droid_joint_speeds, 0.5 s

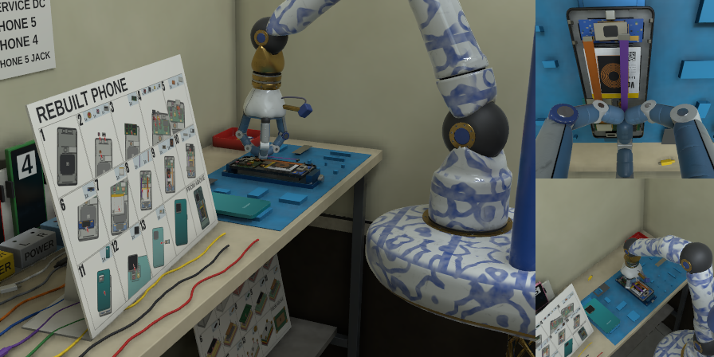R joints 14 19 10 109 -5 48 -61, 495 -42 48, 7 -1 -100, 51 86 3, 2, tips 0 -10 132, 8 4 132, -7 4 132. Torso joints 403. Base. Camera -145 1287 477, 41 -86 -31, -90 -43 0

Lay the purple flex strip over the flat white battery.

[-0.03, 0.02, 0.01, 0.00, -0.01, -0.01, 0.05, 0.98, 0.000, 0.000, 0.000, 0.001, 0.003, 0.001, 0.000, 0.000, 0.000, 0.000, 0.000, 0.000, 0.000]
